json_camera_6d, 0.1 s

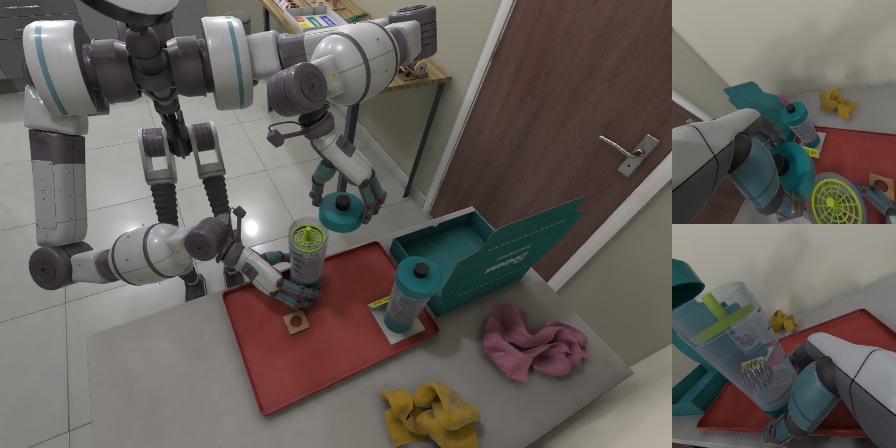R -80 132 933, 76 14 64, 38 71 -60, 94, tips 21 1 153, 30 119 155, 6 113 154. L 13 -37 782, -10 68 73, -95 -29 13, 89, tips 21 -4 153, 30 -113 155, 6 -112 154. Base. Camera 824, 9 -67 -74
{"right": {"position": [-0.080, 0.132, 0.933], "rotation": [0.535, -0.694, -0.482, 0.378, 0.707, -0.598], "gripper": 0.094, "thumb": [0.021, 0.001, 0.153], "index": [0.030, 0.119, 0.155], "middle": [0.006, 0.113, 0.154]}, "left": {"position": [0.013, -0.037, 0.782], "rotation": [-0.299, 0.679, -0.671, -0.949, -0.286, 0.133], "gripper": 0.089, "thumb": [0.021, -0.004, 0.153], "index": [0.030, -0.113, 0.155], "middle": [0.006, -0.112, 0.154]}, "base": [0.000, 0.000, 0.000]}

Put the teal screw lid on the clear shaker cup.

{"right": {"position": [-0.080, 0.132, 0.932], "rotation": [0.537, -0.691, -0.484, 0.370, 0.709, -0.601], "gripper": 0.086, "thumb": [0.021, 0.006, 0.153], "index": [0.030, 0.115, 0.155], "middle": [0.006, 0.108, 0.154]}, "left": {"position": [-0.036, -0.029, 0.774], "rotation": [0.025, 0.746, -0.666, -0.995, -0.046, -0.088], "gripper": 0.074, "thumb": [0.023, -0.041, 0.150], "index": [0.029, -0.087, 0.154], "middle": [0.007, -0.100, 0.153]}, "base": [0.000, 0.000, 0.000]}
